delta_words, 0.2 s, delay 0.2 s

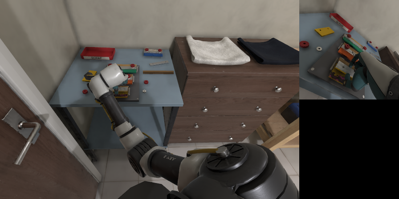R -146 513 541, -4 100 8, -4 -8 100, 12, tips 18 27 108, 18 64 108, 7 45 63, -10 43 57, -22 42 51. Base. Head -39 44. Camera 556, 3 73 68, 100 -4 0

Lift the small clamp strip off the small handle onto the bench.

R left 1 up 8 close 12t500508496i501491496m500500501r500500500l500500500 B500500500 E501500
